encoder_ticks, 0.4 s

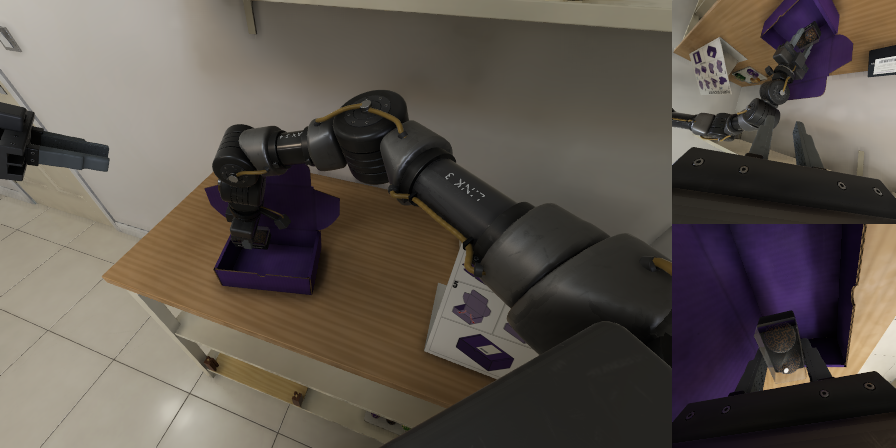R joints 90 1 -111 62 -61 -4 92, 668 -39 113, 29 7 -95, -84 49 -22, 45. L joints 96 40 -75 82 -58 36 66, 619 138 420, 8 -84 -53, 100 9 0, 28. Torso joints 835. Base. Head -24 46. Camera 124 -32 672, 64 -28 -72, -40 -91 0
3077,2058,789,2754,1359,2008,3099,45,3143,2503,1192,2985,1386,2459,2803,28,835,0,0,2048,1776,2571

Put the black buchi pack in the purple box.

3013,2040,762,2661,1413,2009,3039,42,3142,2505,1193,2986,1387,2460,2802,28,835,0,0,2048,1778,2571
